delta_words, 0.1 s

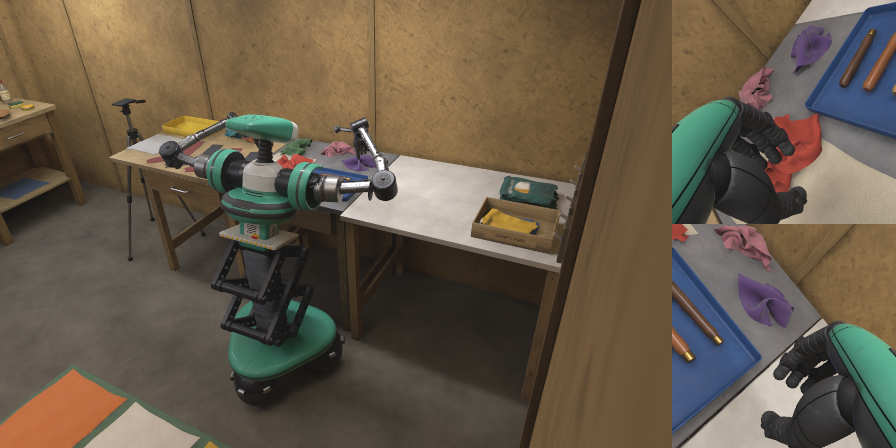R 56 940 2103, 0 100 8, 12 -8 99, 31, tips 15 24 124, 21 70 125, 4 70 125, -13 70 122, -28 73 109. L -403 966 2298, 14 99 8, -87 16 -47, 31, tips 15 -24 124, 21 -70 125, 4 -70 125, -13 -70 122, -28 -72 109. Base. Camera 1164, -3 53 85, 100 5 0

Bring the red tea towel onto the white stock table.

R away 1 tipaway 0t500499500i500499500m500500500r500499500l500500500 L left 4 down 10 away 38 ccw 2 tipleft 1 open 16t500508500i500492500m500492500r500492500l500492500
